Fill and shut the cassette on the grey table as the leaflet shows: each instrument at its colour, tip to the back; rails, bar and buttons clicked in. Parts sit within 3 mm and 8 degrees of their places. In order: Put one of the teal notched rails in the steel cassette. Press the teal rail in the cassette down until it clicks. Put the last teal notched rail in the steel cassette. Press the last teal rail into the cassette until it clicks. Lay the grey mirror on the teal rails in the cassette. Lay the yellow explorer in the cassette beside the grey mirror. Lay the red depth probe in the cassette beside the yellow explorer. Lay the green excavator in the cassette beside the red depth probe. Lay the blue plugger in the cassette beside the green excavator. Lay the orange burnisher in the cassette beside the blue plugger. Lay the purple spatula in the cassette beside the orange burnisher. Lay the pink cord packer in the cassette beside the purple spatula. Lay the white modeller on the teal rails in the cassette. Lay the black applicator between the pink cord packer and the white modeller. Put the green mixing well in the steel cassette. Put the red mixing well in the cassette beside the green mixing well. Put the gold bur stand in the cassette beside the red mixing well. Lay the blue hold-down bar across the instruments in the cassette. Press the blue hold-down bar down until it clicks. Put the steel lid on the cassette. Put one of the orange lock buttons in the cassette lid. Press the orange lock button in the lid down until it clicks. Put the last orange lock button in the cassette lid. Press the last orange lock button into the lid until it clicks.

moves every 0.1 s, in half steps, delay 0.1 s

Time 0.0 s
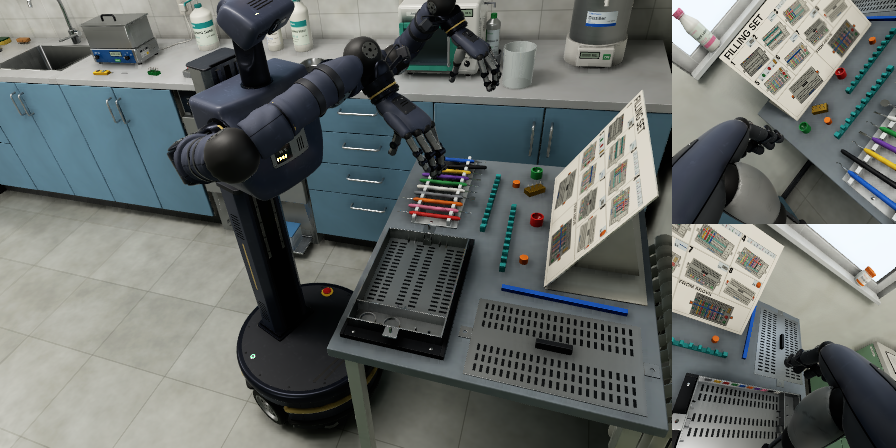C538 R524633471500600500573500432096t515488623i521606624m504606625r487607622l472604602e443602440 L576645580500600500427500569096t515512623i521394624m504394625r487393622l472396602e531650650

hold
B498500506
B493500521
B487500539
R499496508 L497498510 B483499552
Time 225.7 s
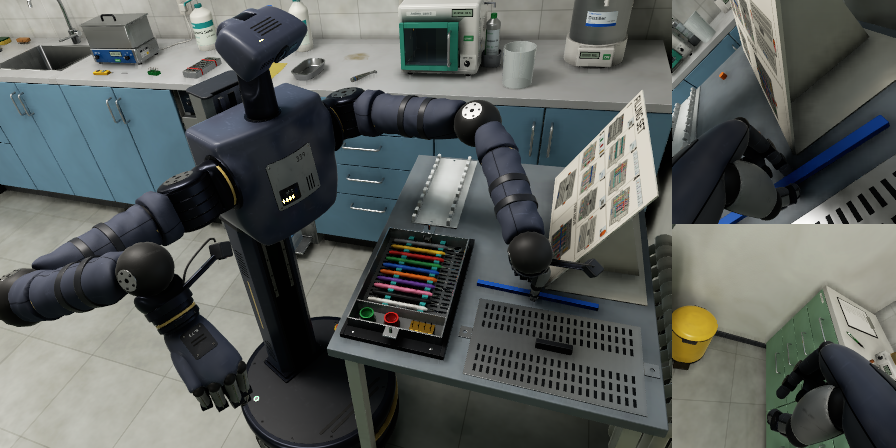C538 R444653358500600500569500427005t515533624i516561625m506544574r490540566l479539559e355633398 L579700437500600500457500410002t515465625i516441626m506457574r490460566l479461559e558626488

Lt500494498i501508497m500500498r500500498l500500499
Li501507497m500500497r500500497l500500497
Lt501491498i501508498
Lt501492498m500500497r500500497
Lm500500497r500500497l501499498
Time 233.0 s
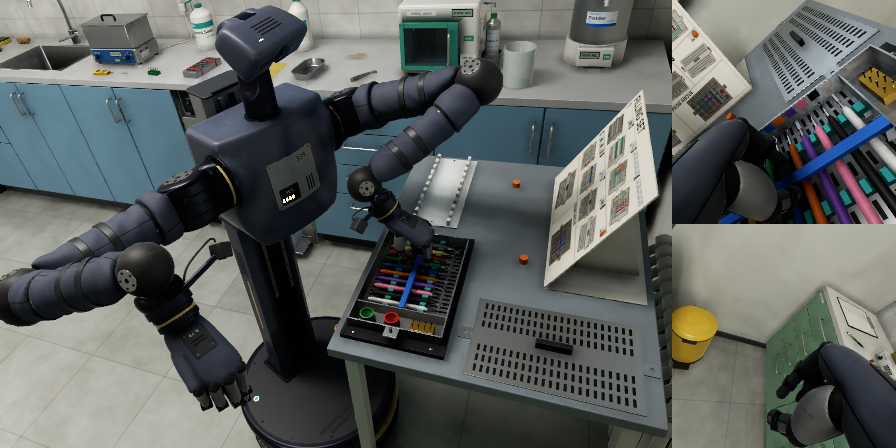C538 R444653358500600500569500427005t515533624i516561625m506544574r490540566l479539559e355632398 L520694458500600500407500537007t515469625i515438626m506456566r490458559l478460553e561609498

Li500498499m500502504l501502503
Lm500501503r500500504l501501503
Lm500500502
Lm500500502r500500502
L500498500m500499502l500500501
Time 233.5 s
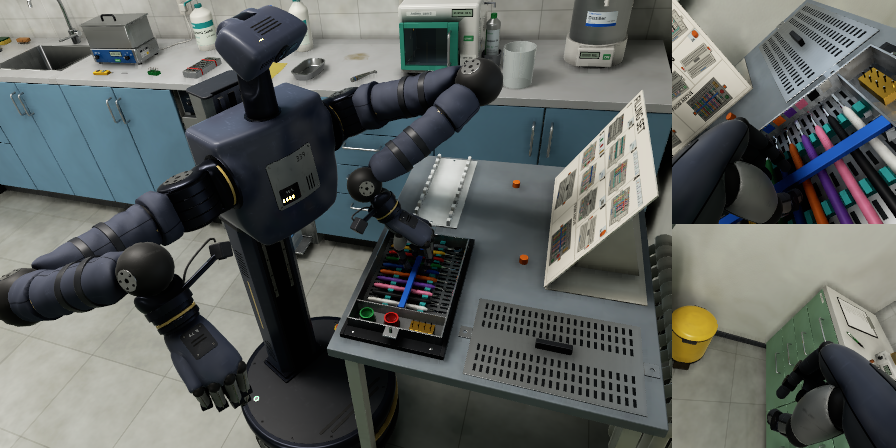C538 R444653358500600500569500427005t515533624i516561625m506544574r490540566l479539559e355632398 L520694458500600500407500537010t515471625i515435625m506458571r490459565l479462558e561609498

L500490500
L500484500r500500501l500499501
L506484499i500501500m500499501
L513488496m500499501
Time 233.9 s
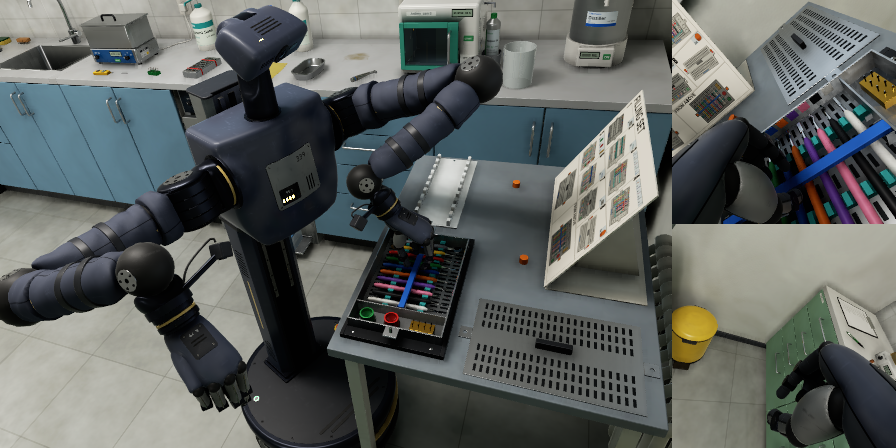C538 R444653358500600500569500427005t515533624i516561625m506544574r490540566l479539559e355632398 L521692458500600500407500537010t515472625i515435625m506457573r490460566l478461559e561608499

L517494492e504490515
L518500490
L511500494
hold
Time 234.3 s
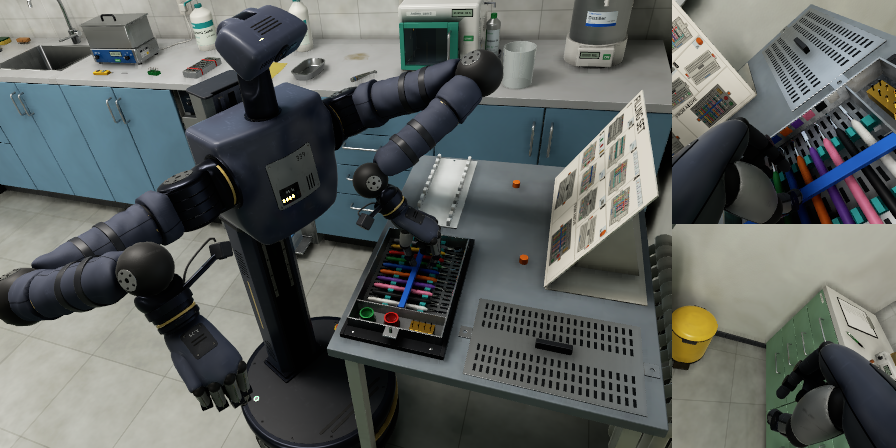C538 R444653358500600500569500427005t515533624i516561625m506544574r490540566l479539559e355632398 L524691457500600500407500537011t515472625i515435625m506457574r490460566l479461559e562606502

hold
L502504500
L504510499
L502514498
L500512500
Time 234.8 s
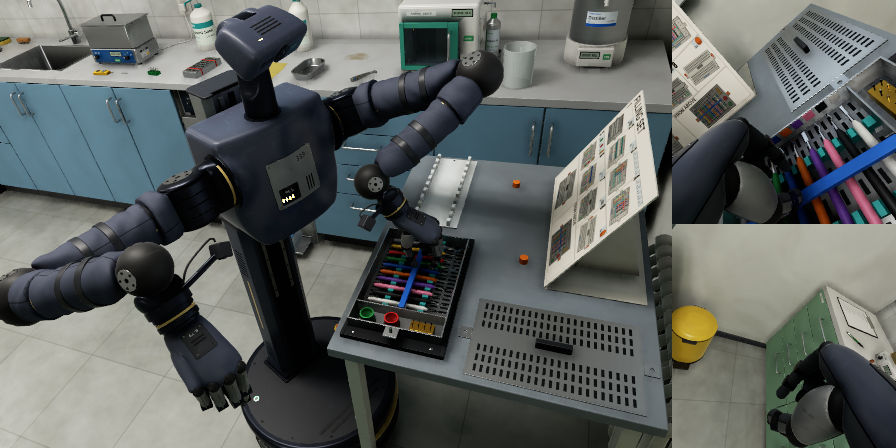C538 R444653358500600500568500427005t515533624i516561625m506544574r490540566l479539559e355632398 L525692456500600500407500537011t515472625i515435625m506457574r490460566l479461559e562607502

L500518500
L502522500t501500500
L504528501
L504530501
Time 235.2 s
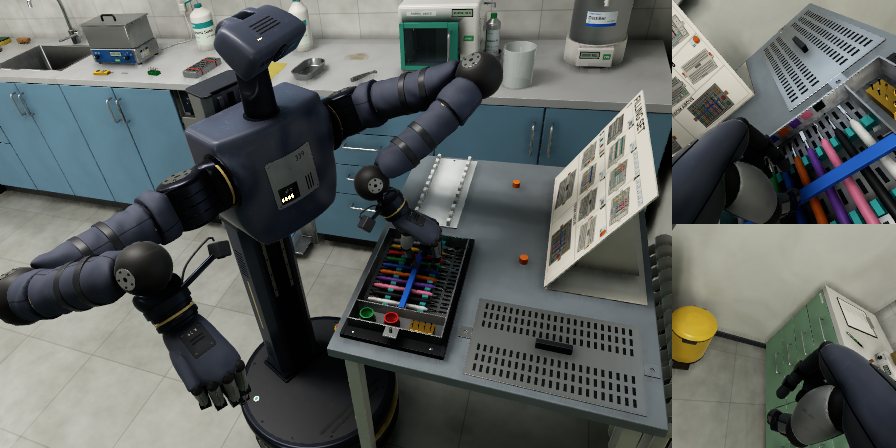C538 R444653359500600500568500427005t515533624i516561625m506544574r490540566l479539559e355632398 L524692456500600500407500537009t514470624i515435625m506457574r490460566l479461559e562608502

L504534503
L504538501t503502501
L506538501
L508538501t504504502
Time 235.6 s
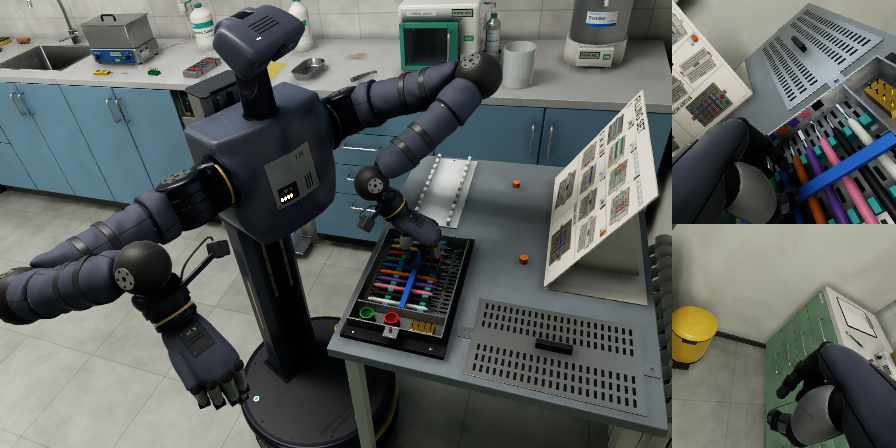C538 R443653359501600500569499427005t515533624i516561625m506544574r490540566l479539559e355632398 L524693456499600499407500537008t513469622i515435625m506457574r490460566l479461559e563608502

Lt505504503
hold
Lt506505503
Lt506505503
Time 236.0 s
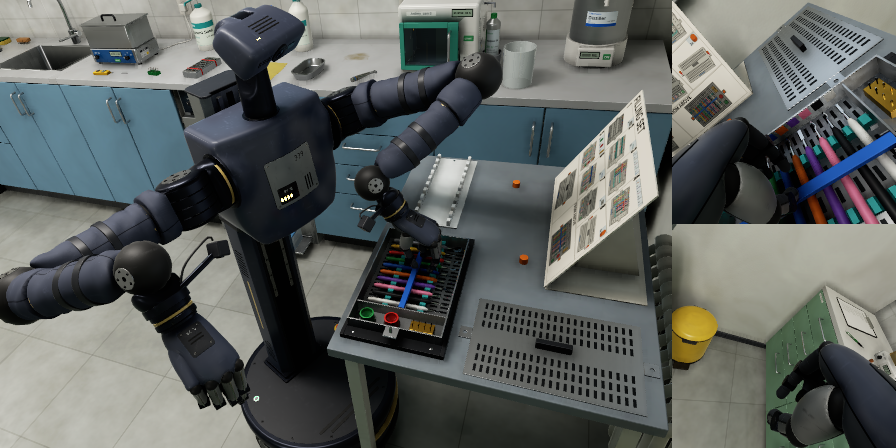C538 R443653359501600500568499427005t515533624i516561625m506544574r490540566l479539559e355632398 L524692456499600499407499537008t513469623i515435625m506457574r490460566l479461559e563608503

L506536501t507506503
L506526501t507506504
L506512501t507507503
L504486499e492482499
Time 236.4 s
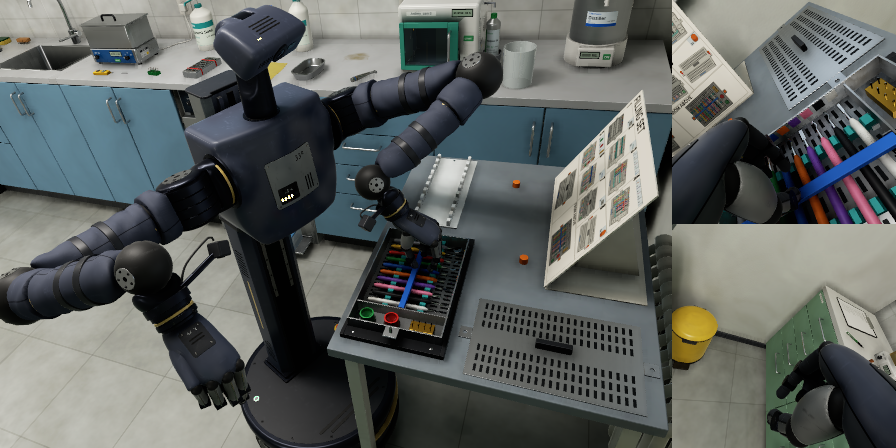C538 R444653359500600500569499427005t515533624i516561625m506544574r490540566l479539559e355632398 L524692456499600500407499537009t515470625i515435625m506457574r490460566l479461559e563608503

L500458498e490466511
L498440500t499500500e491460519
L497444504t496497499e495464521
L500468502t495496498
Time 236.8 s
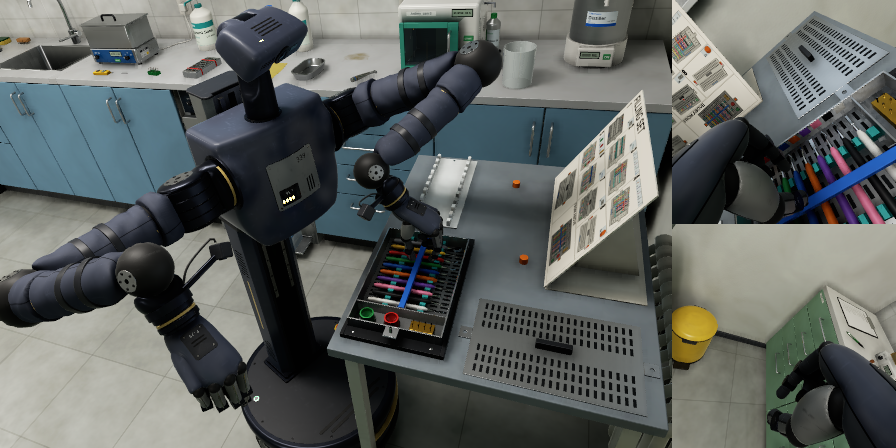C538 R444653358500600500568500427005t515533624i516561625m506544574r490540566l479539559e355632398 L524682456500600500407500537013t518474626i515435625m506457574r490460566l479461559e561601507

L502490500
hold
hold
hold
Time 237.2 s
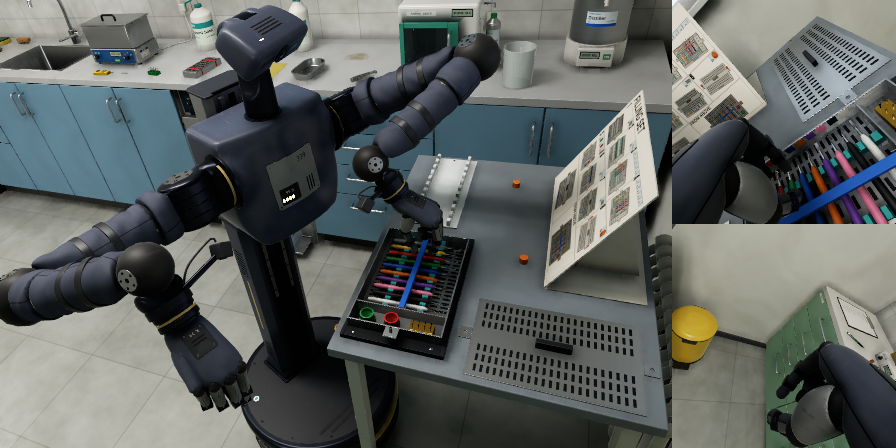C538 R444653358500600500568500427005t515533624i516561625m506544574r490540566l479539559e355632398 L525680456500600500407500537010t515471624i515435625m506457574r490460566l479461559e561600508

Lt500504501i500494501m499500504
Lt499517502i500480502m499496521
Lt500531501i502469501m498475543
Lt500535498i504467498m498451546
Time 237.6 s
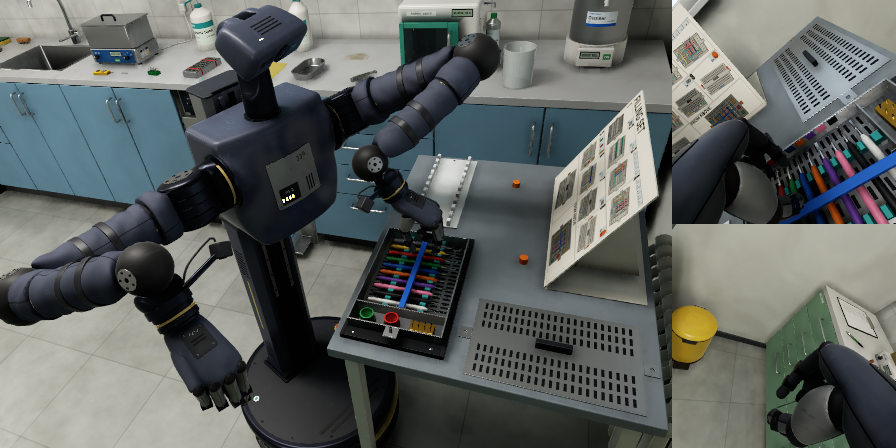C538 R444653358500600500569500427005t515533624i516561625m506544574r490540566l479539559e355632398 L525680456500600500407500537025t515480626i515423627m506456586r490460566l479461559e561600508

Lt501526497i508477497m500443530
Lt500514497m502463509
Lm502479500
hold
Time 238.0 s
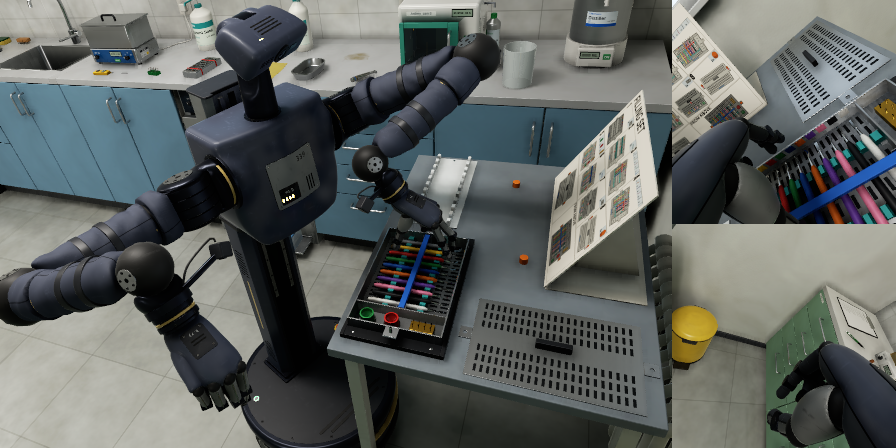C538 R444653358500600500569500427005t515533624i516561625m506544574r490540566l479539559e355632398 L525680456500600500407500537096t515511623i523395625m506399625r490460566l479461559e561600508

hold
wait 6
L500500498t500498501i500501500m500501500
L507502491500502500500t500486501i500510500m500510500
L518502484500506500500t500483501i500512500m500512500
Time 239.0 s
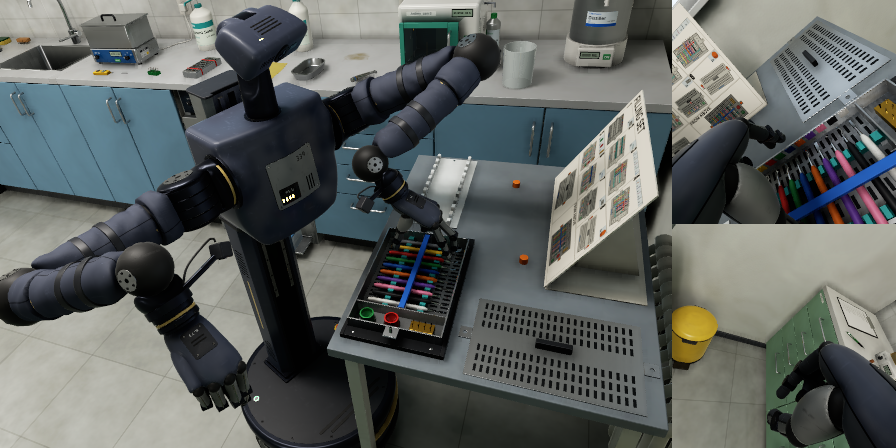C538 R444653358500600500568500427005t515533624i516561625m506544574r490540566l479539559e355632398 L525680456500600500407500537096t515511623i523397625m506394625r490460566l479461559e561600508

L528502476500512500500m500512500
L533500466500520500500t500489500i501510500m500512500
L536500463500528500500t500486500i500513500m500512500
L536502461500534500500t500485500i500513500m500512500
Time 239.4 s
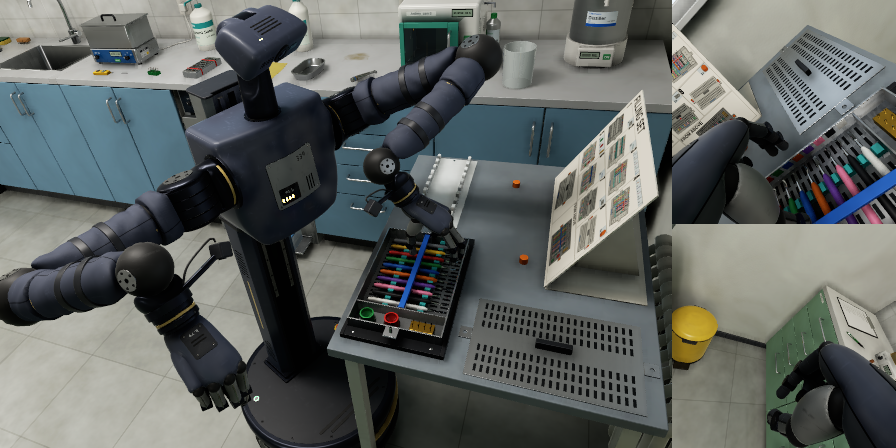C538 R444653358500600500569500427005t515533624i516561625m506544574r490540566l479539559e355632398 L530681451500600501411500545071t515494624i523409625m506408625r490460566l479461559e563602511

L538502461498536500500t500488500i500511500m500512500e515512537
L540502461498536502500t500491500i500512500m500512500e513512536
L540500461500536502500t500493500i500511500m500512500
L538500461500536500500t501500500i500501500m500501500
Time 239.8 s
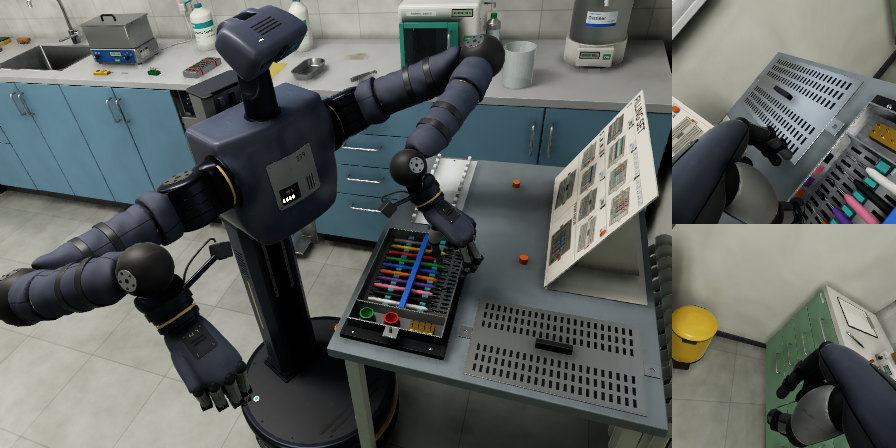C538 R444653358500600500568500427005t515533624i516561625m506544574r490540566l479539559e355632398 L538681442500600500426500567040t515479624i524425625m506423625r490460566l479461559e567605519

L538502461498536500500t501495499i500502499m500502499r500500497l500500498
L538502461498536500500t500501500i500501500m500501500r500501500l500500501
L540500461498536500500t500496499i500505499m500505499r500500499l501500500e505510511
L538500461500536500500t500497500r500499498l501500498e504508503
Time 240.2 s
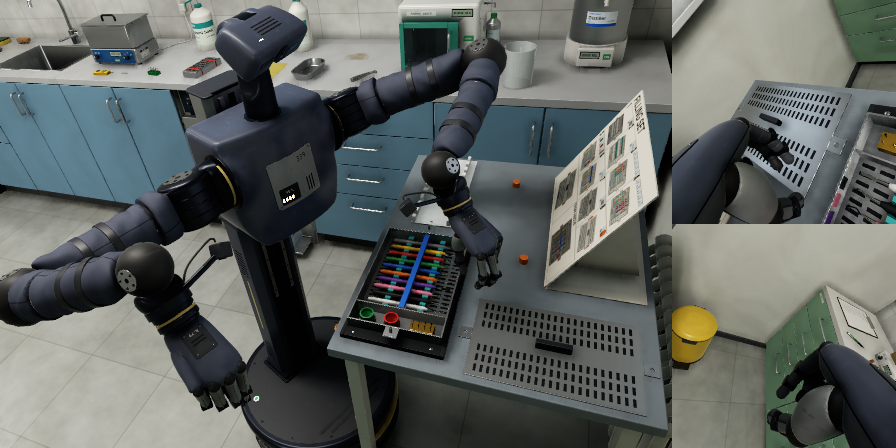C538 R444653358500600500568500427005t515533624i516561625m506544574r490540566l479539559e355632398 L547681433500600501447500585031t515475624i524430625m506428625r490460565l478461558e569608523

L538500459500536500500t500501500i500499500m500499500r500500501l501500500e505512497
L538502459498536502500t500497500i500500501m501500500r501500500e503514492
L540502461498536502500t500501501i500499501m500501501r500500502l500500502
L540502461500536500500t500497500m500501500
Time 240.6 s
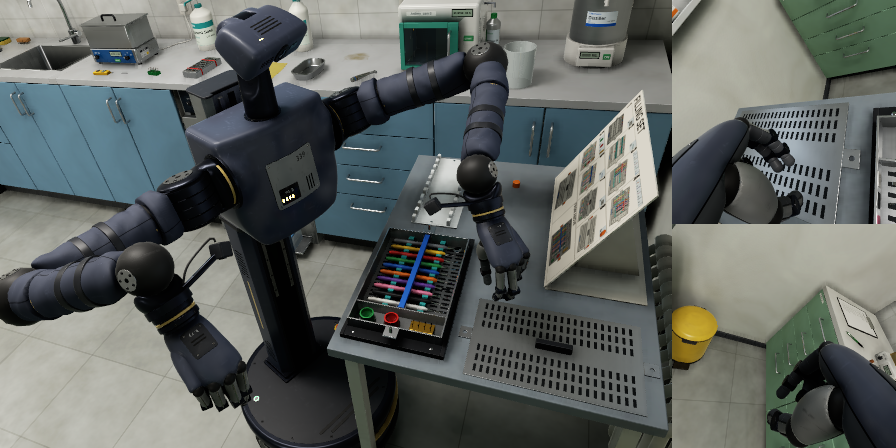C538 R444653358500600500568500427005t515533624i516561625m506544574r490540566l479539559e355632398 L557682423500600500476500597027t515473624i524432625m506430625r490460565l479461559e570612522

L540502461500536498500t500501501m500501501
L538502461498536500500t500501500
L538502459498538500500
L540504459498538500500m500501500
